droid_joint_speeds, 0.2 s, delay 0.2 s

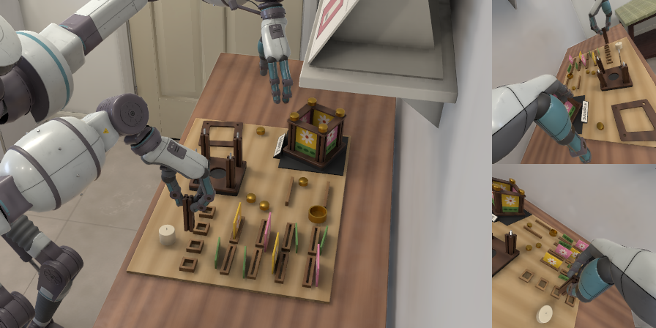R joints 142 36 -86 113 76 -78 62, 710 22 153, 0 1 -100, 95 32 0, 13, tips 21 40 153, 34 73 155, 8 74 154. L joints 24 103 25 98 125 -68 -33, 653 513 166, 0 -2 -100, -72 70 -1, 119, tips 21 14 152, 30 -130 154, 6 -130 154. Torso joints 285. Base. Camera 1351 -858 1114, -39 68 -62, 87 49 0

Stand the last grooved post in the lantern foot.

[0.19, -0.37, 0.05, -0.07, 0.12, -0.17, 0.30, 1.00, 0.000, 0.000, 0.000, 0.000, 0.000, 0.000, 0.000, 0.000, 0.000, 0.02, -0.01, 0.00, 0.00, 0.00, -0.02, 0.00, 0.00, 0.000, 0.000, 0.000, 0.000, 0.000, 0.000, 0.000, 0.000, 0.000, -0.006, 0.000, 0.000, 0.00]
